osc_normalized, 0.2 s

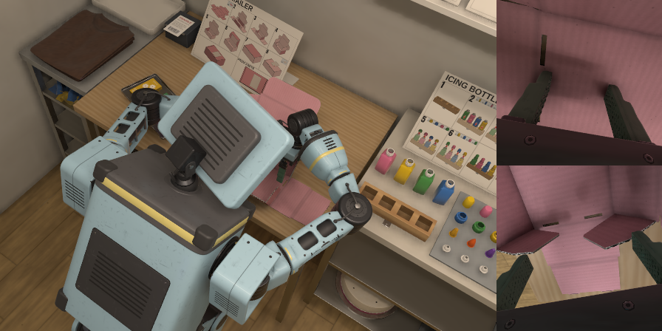R 531 -115 116, -11 0 -99, 99 2 -11, 110. L 508 73 15, 1 0 -100, -2 -100 0, 59. Base. Camera -382 -461 1445, 51 28 -81, 56 -82 7

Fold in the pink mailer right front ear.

[0.001, -0.002, -0.075, -0.004, 0.035, 0.000, -1.00, 0.000, 0.000, 0.000, 0.000, 0.000, 0.000, -0.09, 0.000, 0.000, 0.000]
